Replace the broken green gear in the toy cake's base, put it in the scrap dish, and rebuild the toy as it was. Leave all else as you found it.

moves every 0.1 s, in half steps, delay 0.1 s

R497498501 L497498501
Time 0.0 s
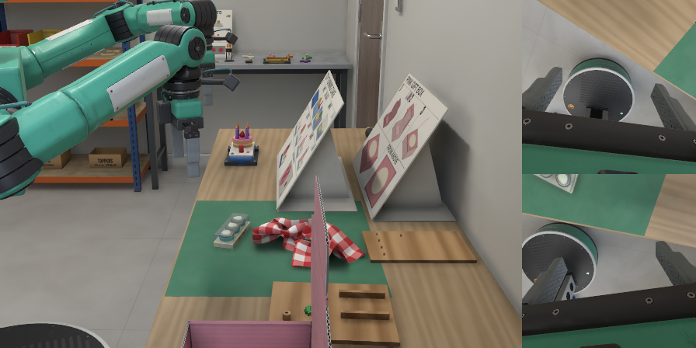C520 R461593521499600500534500406110e404565454 L457590649500600499534499406110e394547717

B500502499
B501506496
B502511492
B502517487
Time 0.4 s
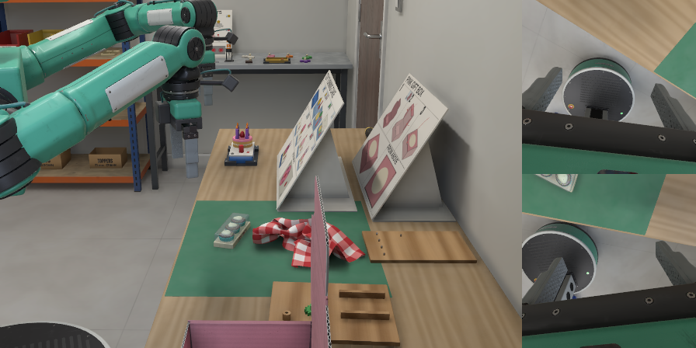C520 R460594521499600500533500406110e403565454 L457590650500600500534500406110e394547717

B503523483
B504529479
B505534476
B506540471
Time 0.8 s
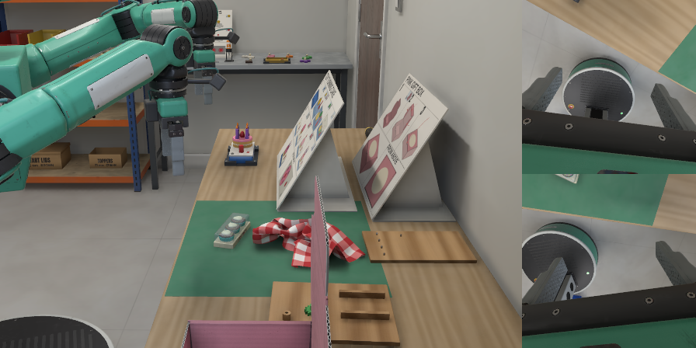C520 R453594525499600500528500404110e394565460 L458590653500600500529499404110e398547723

B507544468
B507549464
B508553462
B509557459
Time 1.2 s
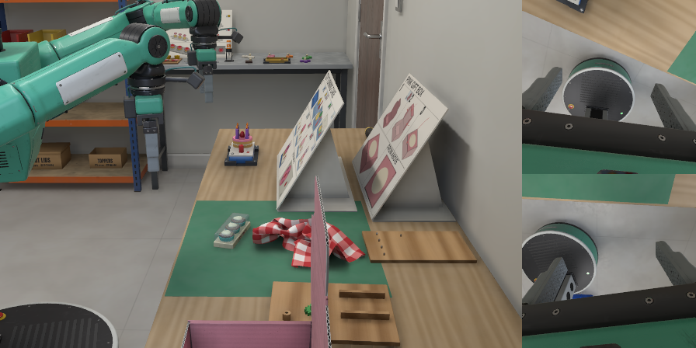C520 R442594532499600500518500402110e377565472 L460590659500600499519499402110e406547734

B510560456
B511564453
B511566452
B511568451
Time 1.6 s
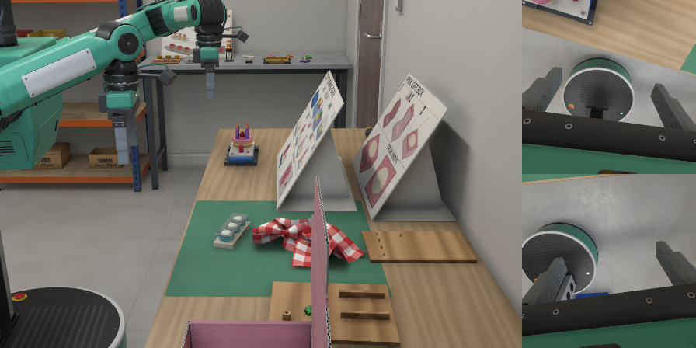C520 R428593543499600500505500400110e356565492 L463590666500600499505499400110e419547748

B512570449
B512573447
B512574446
B513574446
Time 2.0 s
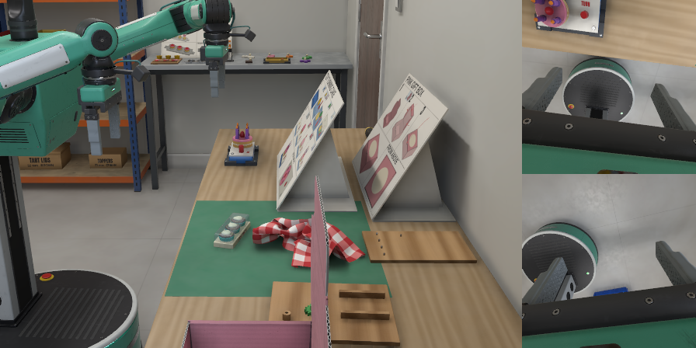C520 R414594558499600500489500401110e336565518 L467590674500600499490499401110e437547761

B513573447
B512573447
B512572447
B512571448
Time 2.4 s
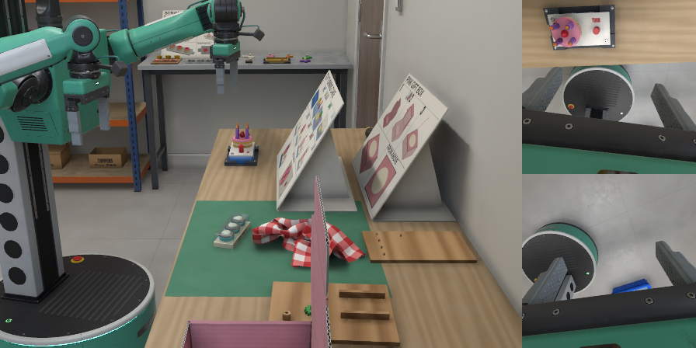C520 R402594575499600500474500404110e318565549 L473590682500600499474499403110e457547773

B512569450
B511566452
B511563454
B510560456
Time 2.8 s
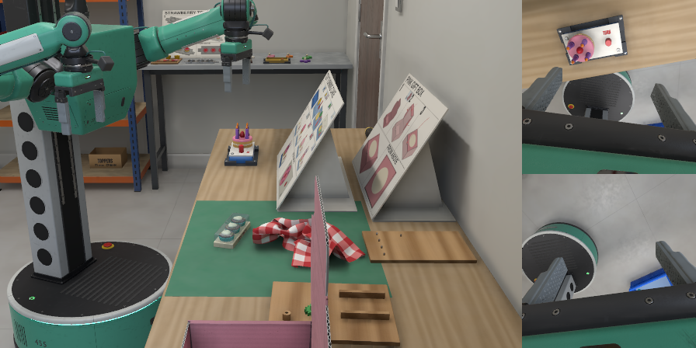C520 R394593593499600500459500409110e307565580 L480590688500600499460499408110e478547780

B509557459
B508553462
B508549464
B507545467
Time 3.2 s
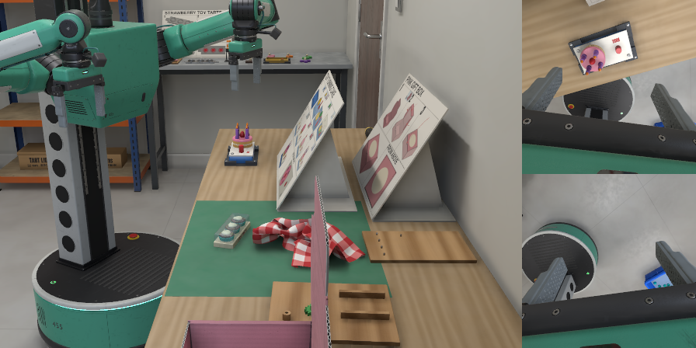C520 R388593610499600500447500415110e300565613 L487589693500600499448499415110e500547784

B506540471
B505535475
B504529479
B503524483
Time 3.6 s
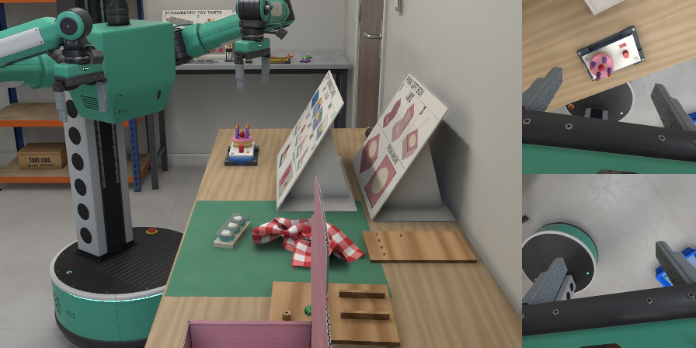C520 R387593620499600500442500419110e299565627 L491590695500600499442499419110e509547785

B502518487
B502512491
B501507495
hold
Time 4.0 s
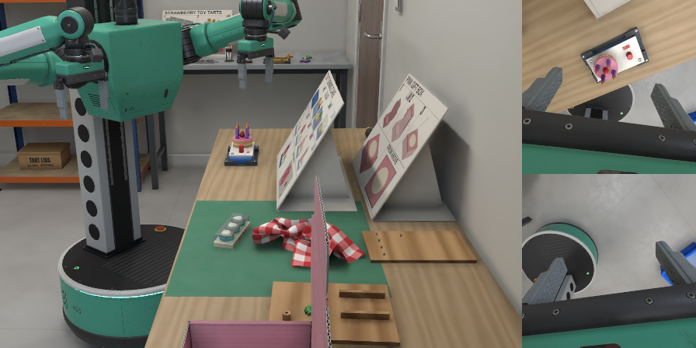C520 R386593624499600500439500421110e298565636 L492589696500600499439499421110e515547785

hold
hold
R501498504
R509500511503502497500
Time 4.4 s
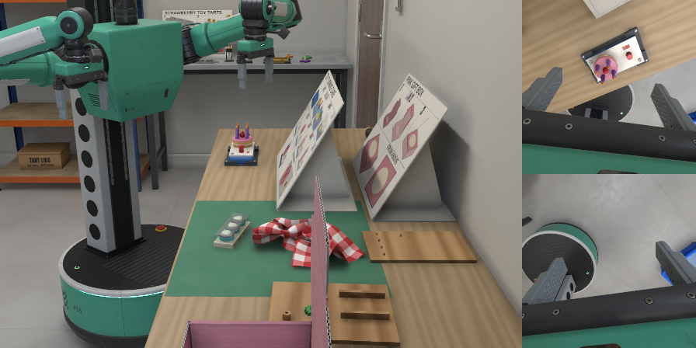C520 R386594624499600501439500421110e298565637 L492590695500600499439499421110e515547785

R518502523508504494500
R530506535514506490500
R543508550520510485500
R554508566527514483500
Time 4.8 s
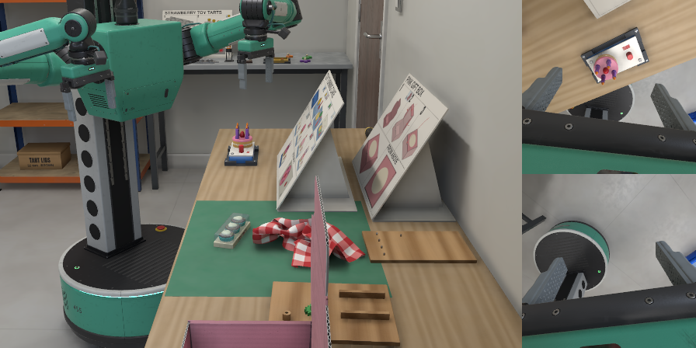C520 R391595630505600508436510424110e299565636 L493590696500600499439499421110e515547785

R563504582538520481500
R570498595546526482500
R576490607554532482500
R579480617563538487500
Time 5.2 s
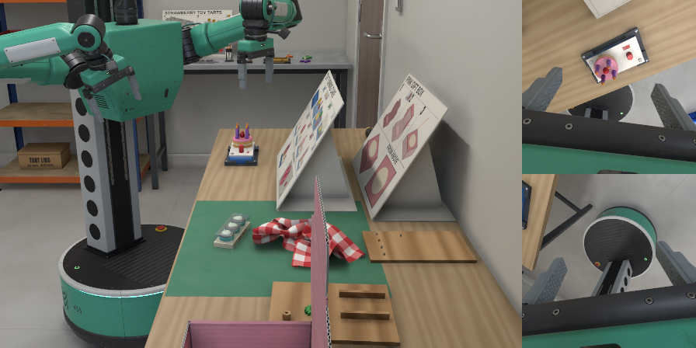C520 R405596647521592534428538442110e302563635 L493590696500600499439499421110e515547785

R583466620574544493500
R584454616583548502500
R583444607591552511500e533504483
R584436591598556522500e531510483
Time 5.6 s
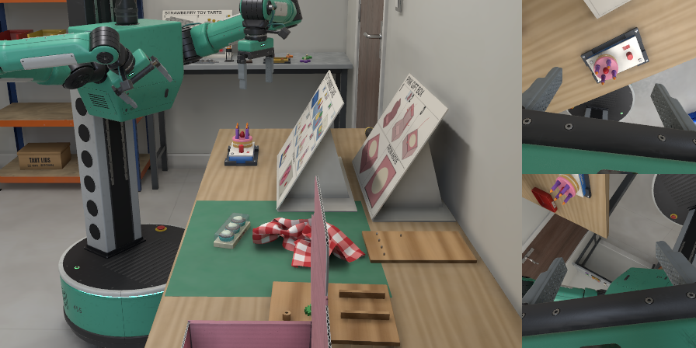C520 R423588672540563567418557497110e308561632 L493590696500600499439499421110e515547785

R584436570603558532500e533512483
R586442547606558541500e533512483
R584456526610558551500e535516484
R583476504609556559500e535518484
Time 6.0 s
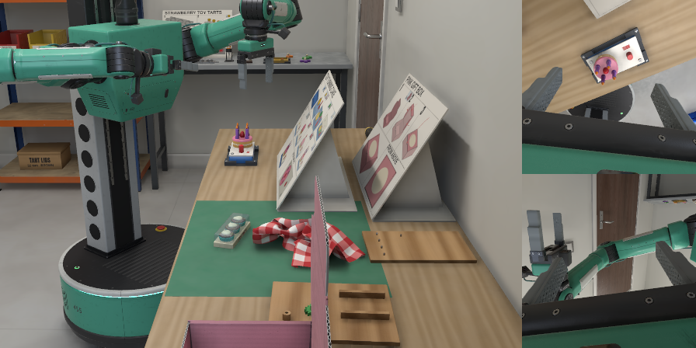C520 R441576685562519576422509561110e315563629 L493589696500600499439499421110e515547785

R577502490607552565500e535522484
R570528481603550570500e539528485
R557554479599548571500e533526488
R544574481593546571500e531526489
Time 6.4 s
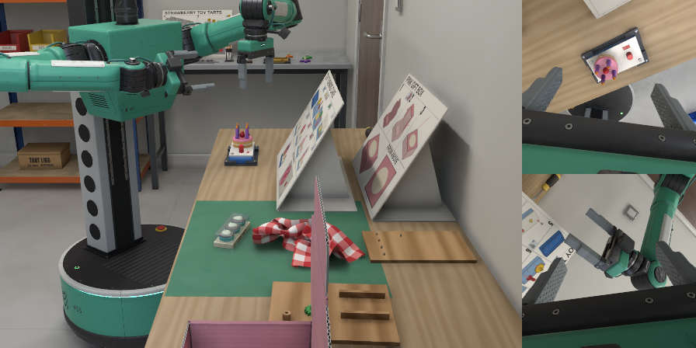C520 R457578682583503555464428559110e322567625 L493589696500600499439499421110e515547785

R530590487586542572500e531532489
R516596495576538569500e530530491
R501596503566534562500e525528494
R492592510557528557500e521524494
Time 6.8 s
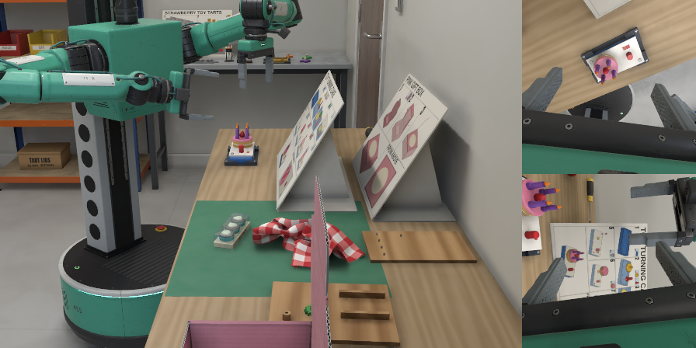C520 R463598679591522535521402506110e328573623 L492590696500600499439499421110e515546785

R485576514547524549500e516516495
R482568517536520544500e518518496
R484550518527516534500
R487536515517510525500
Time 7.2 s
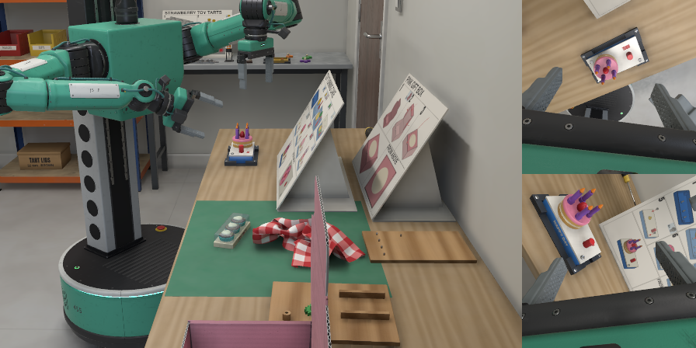C520 R460614682585542530551420469110e332578623 L492589696500600499439499421110e516546785

R491518508510506514500
hold
hold
hold
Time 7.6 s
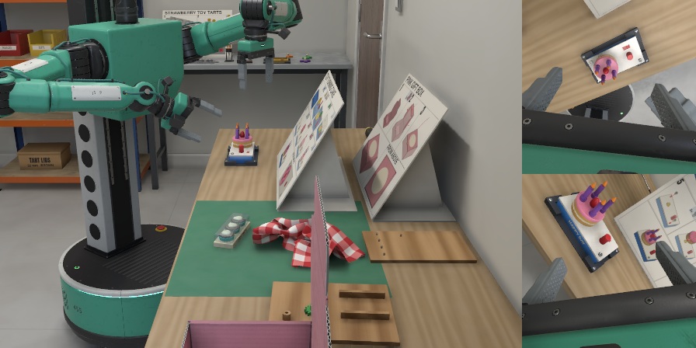C520 R459618683583548530556427461110e333579622 L493590696500600499439499421110e516546785

hold
hold
R500498506
hold
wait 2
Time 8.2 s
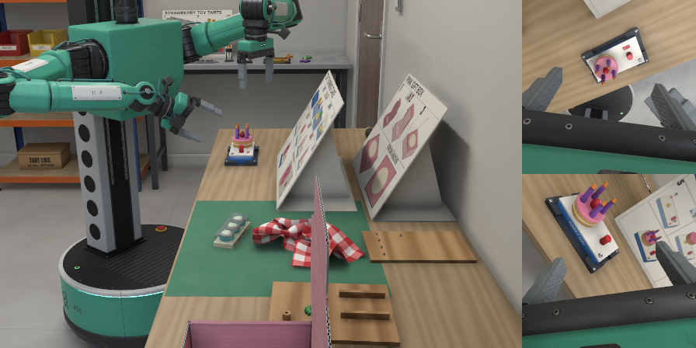C520 R459618683583548530556427461110e333579622 L493590696500600499439499421110e516546785

R515502499496492518500 L489520513500524500500
R532506492492486537500 L479544525500548500500
R546506490490482549500e604426498 L474560534500564500500
R546506490491478554500 L469564536500572500500
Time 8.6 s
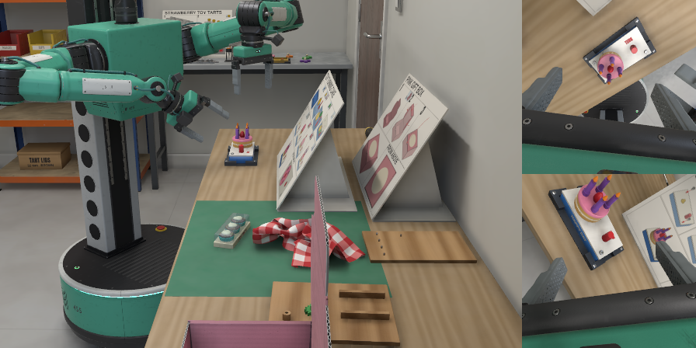C520 R463619681571562533570437468110e341571621 L490596699500600500423500437110e517549787

R544502489491476554500 L465566537500576500500e515540513
R542500488491478554500 L467562536500572500500
R542504488490480556500 L471554530502560501500
R542502488491480554500 L480542523502546501500
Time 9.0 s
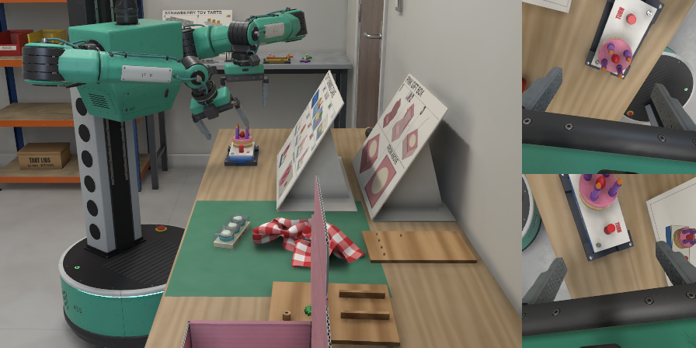C520 R473620678534586537594469485110e365561623 L483610706500600500401500486110e520558790

R535500489491482546500 L489522513500526500500
R526498492493486535500
R512498496496492520500
R503498499
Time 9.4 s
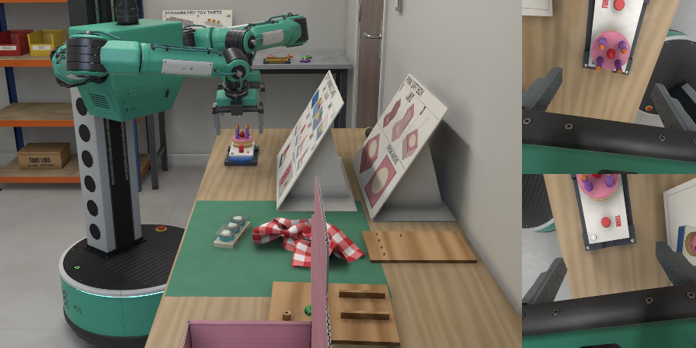C520 R480621676502594535600499498110e389558631 L481615708500600500400500502110e522562791

hold
hold
hold
hold
hold
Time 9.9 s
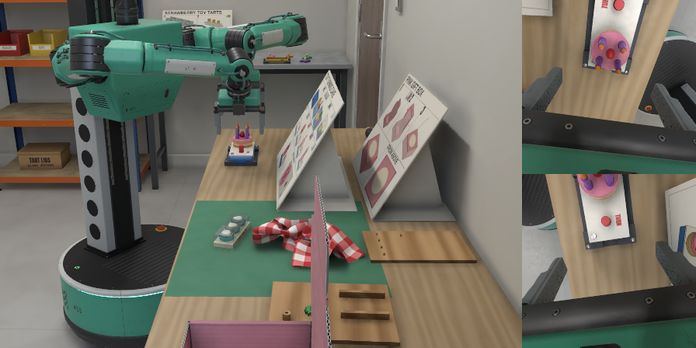C520 R480621675501594534600500499110e391557632 L481614708500600500400500502110e521562791

R498498499
hold
hold
hold
R498510527513500500482 L498522493499500502488
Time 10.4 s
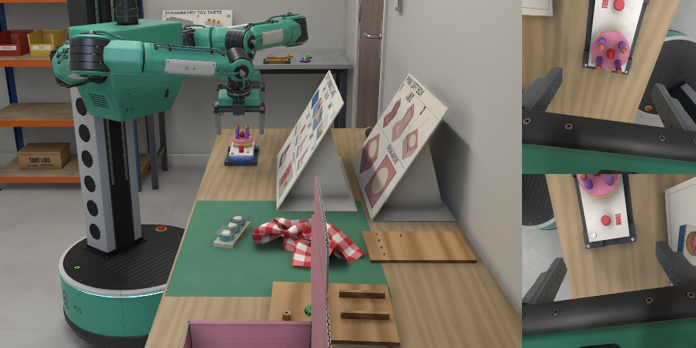C520 R480621675501594534600500498110e391557632 L481614708500600500400500502110e521562791

R498522550528502499462e506542494 L499550483499502502478
R501530561536502499500e504552493 L500568481
R500528563538500500475 L499568485
R500528565538500500500 L497562495e499528489
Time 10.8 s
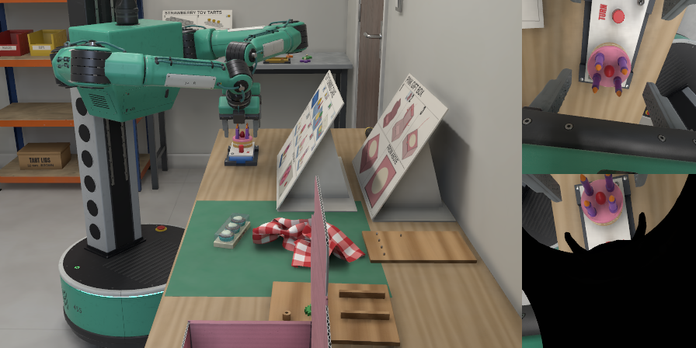C520 R481626685501585552600500498062e391564631 L481625704499600500400499503088e521567788

R499530561536502499493 L498552499498500499496e500524494
R498540544526502498500 L499536502
R499548523513500498500 L499520502500500500460
R499542508504500499500 L499508502500500500460
